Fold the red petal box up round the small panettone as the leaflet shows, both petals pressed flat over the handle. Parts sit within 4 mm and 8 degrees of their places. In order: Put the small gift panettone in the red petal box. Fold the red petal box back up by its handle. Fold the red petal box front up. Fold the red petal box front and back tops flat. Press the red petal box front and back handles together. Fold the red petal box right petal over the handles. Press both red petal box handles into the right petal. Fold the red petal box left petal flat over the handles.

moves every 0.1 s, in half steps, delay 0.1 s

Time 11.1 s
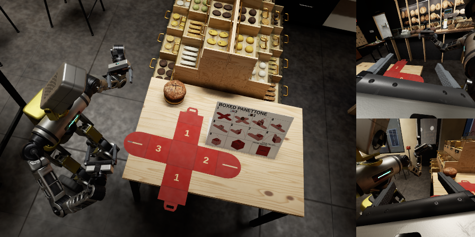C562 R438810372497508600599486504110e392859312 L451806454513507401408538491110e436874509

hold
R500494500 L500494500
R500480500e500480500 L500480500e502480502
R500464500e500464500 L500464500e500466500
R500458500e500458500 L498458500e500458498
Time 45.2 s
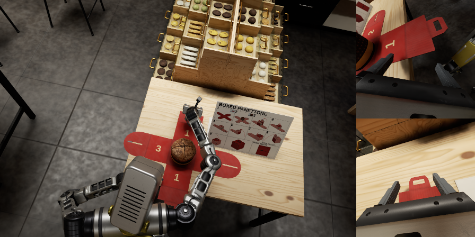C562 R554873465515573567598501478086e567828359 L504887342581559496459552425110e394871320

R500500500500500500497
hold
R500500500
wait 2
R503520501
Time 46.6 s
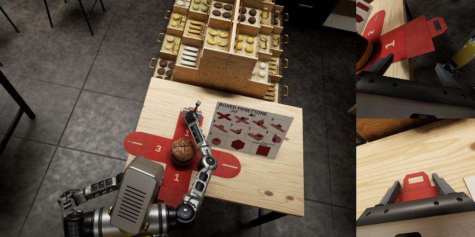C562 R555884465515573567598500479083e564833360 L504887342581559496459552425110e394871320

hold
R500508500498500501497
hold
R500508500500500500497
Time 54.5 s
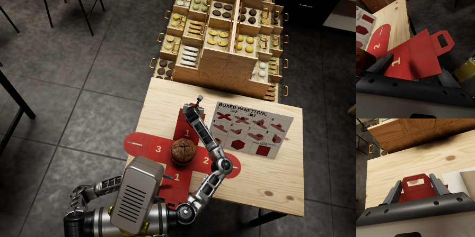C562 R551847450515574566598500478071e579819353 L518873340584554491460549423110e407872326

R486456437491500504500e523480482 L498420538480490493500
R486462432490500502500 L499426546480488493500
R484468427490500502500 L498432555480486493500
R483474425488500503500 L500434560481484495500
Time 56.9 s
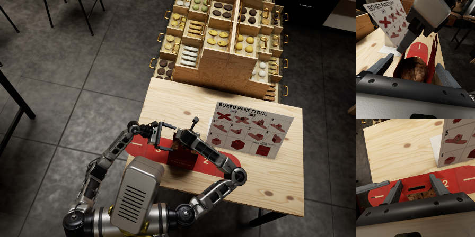C562 R541834403511586549597500478070e592812340 L523836394592538490486509401110e428846351

R498500501500500500509 L506506498486512501500
L502504499491508499500
hold
hold
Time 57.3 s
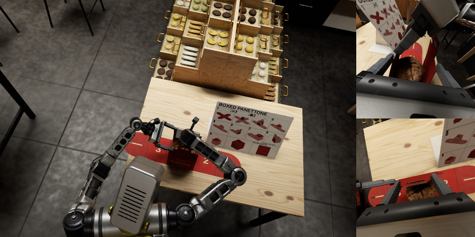C562 R541834403511586549598500478079e592812341 L524837394591537480478500402110e432842352

hold
hold
R500496500
R500478500
R500456500 L504500499501500502497
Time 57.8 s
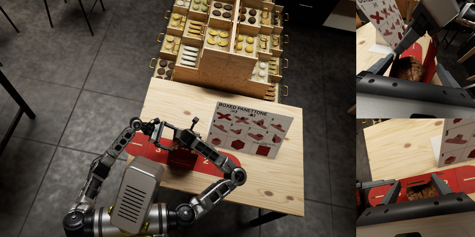C562 R541834403511586549597500478079e592812341 L524837394591537480478500402110e432842352

R502428499 L518494497
R511414496500500500492e493456505 L535490497500500500493
R545440482e520466470 L541492494
R581478470502500499491 L536500492500500500479
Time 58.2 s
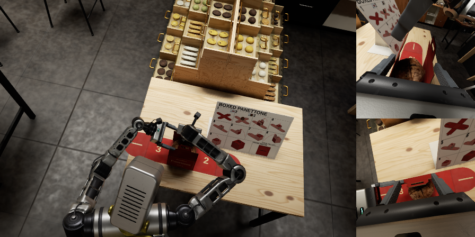C562 R542820403511586549598500478072e590806343 L528836393591538480478500402101e435841352

R595502464504500500500 L522504496
R597510461504500499493 L508506499500500500490
R595514462504498499500 L500508500500498500490
R595520464504500499494 L500512500500498500490
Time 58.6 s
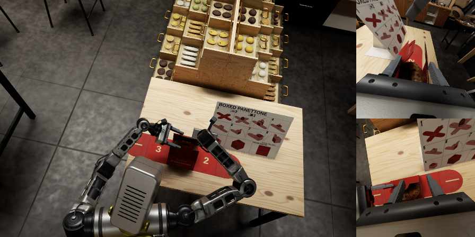C562 R561818395512585551598500478056e601807325 L533836393591537480478500402070e438839352

R594532467502500499500 L500516500500500500490
R589544469502500499496 L500516500500500500490
R581556472502500499500 L498518501498500501490
R574566475502500499496 L498520501499500503490
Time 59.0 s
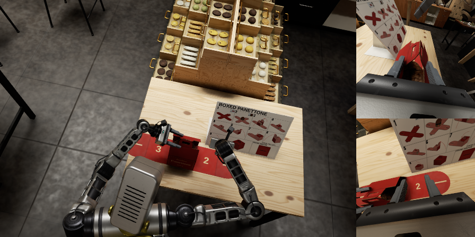C562 R581825388512584553598500478046e607809302 L533838392591537480479500402057e438841351

R569574479502500499500e497500422 L499522503501500502490
R566580482502500499497e494502436 L499522503501500502490
R564582483 L499520503499500503490
R562582482502500499497 L499518503499500503490
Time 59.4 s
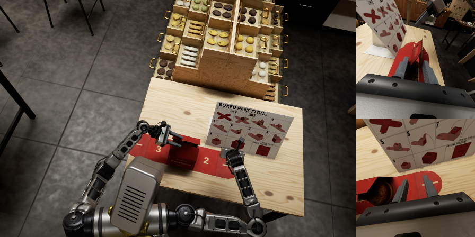C562 R597841383512583554598500479039e607809284 L533840392591536480479500402038e438842351

R562582482 L498520501501500502490
R562582482502500499497 L500524500501500502490
R562580482 L500530500501500502487
R558576483e499506492 L500532500
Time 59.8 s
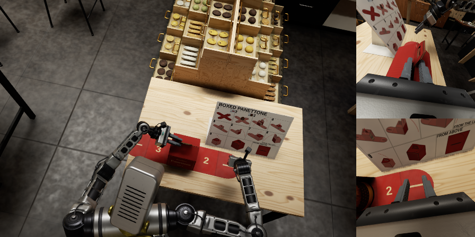C562 R612861378512582555598500479033e605807276 L533844392591536480479501402009e438844350

R546560486 L499532503
R533542491502500499500 L499530503
R516522496 L498528501
R504506499 L500524500499500503497
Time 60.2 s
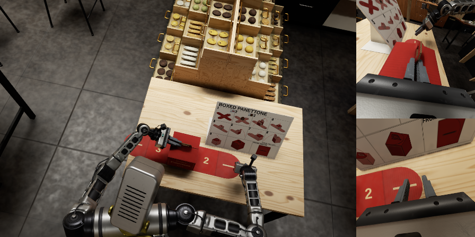C562 R621873375512582556598500479033e605808276 L533849392591537480479500402008e438846349

L500516500
L500508500501500502505
hold
hold
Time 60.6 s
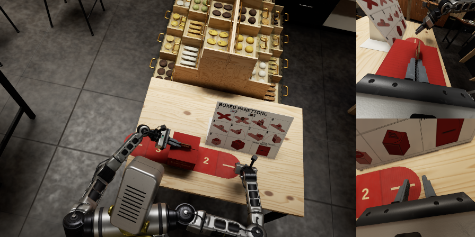C562 R622873375513582556598499479033e605808276 L533852392591537480479500402008e438847349

L500502500500500500497
hold
hold
hold
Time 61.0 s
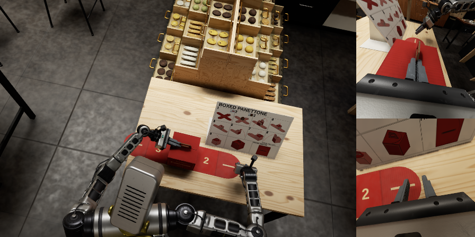C562 R621873375513582556598499479033e605808276 L533852392591537480479500402004e438847349

hold
L500504500499500503509
hold
L500502500
L498500501
hold
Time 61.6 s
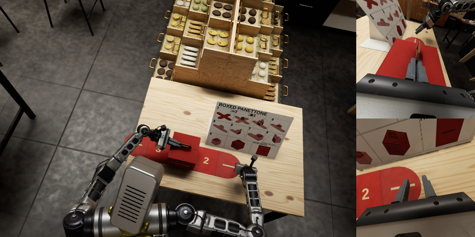C562 R622873375513582556598499479033e605808276 L533852392591537480479500402004e438847349

hold
hold
R500522500
R500542500
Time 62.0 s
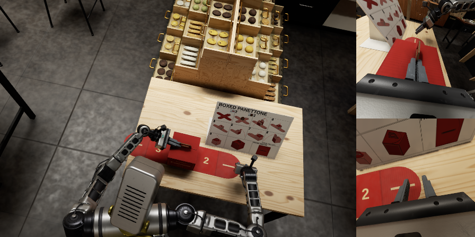C562 R622874375513582556598499479033e605808276 L533852392591537480479500402004e438847349

R501544502
R500538500
R500530500
R498522501
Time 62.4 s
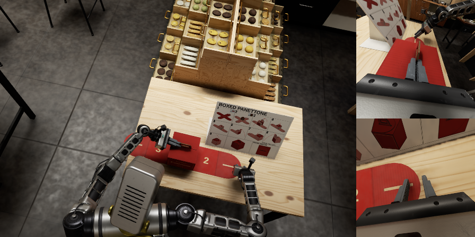C562 R622884375513582556598499479033e606808279 L533852392591537480479500402004e438847349

R498512501
hold
L501502502500500500500
R499506498498500501497
hold
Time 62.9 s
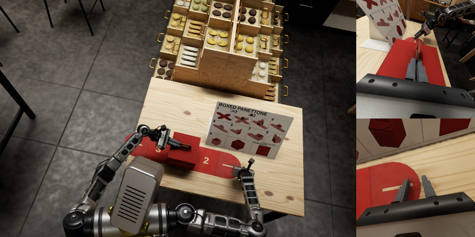C562 R621884375513581557598500479033e606808280 L533852392591537480479500402004e438846349

R502506499498500501497
hold
R502506499498500501497
hold
